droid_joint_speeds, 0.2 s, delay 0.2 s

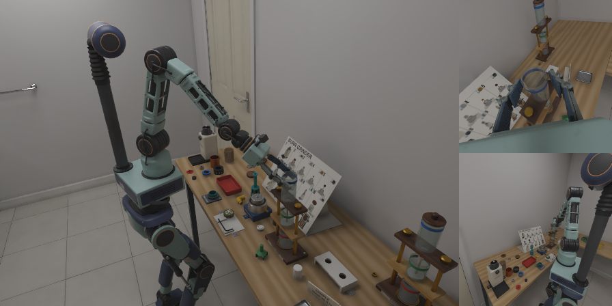R joints 63 11 -1 126 -5 -11 4, 294 -532 1110, 37 -72 -59, -89 -46 1, 68. Torso joints 388. Base. Camera -437 -1153 1737, 53 70 -47, 78 -62 -5

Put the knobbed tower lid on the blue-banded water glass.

[-0.01, -0.17, -0.01, 0.15, 0.00, 0.02, 0.00, 0.51, 0.001, 0.000, 0.000, 0.00]
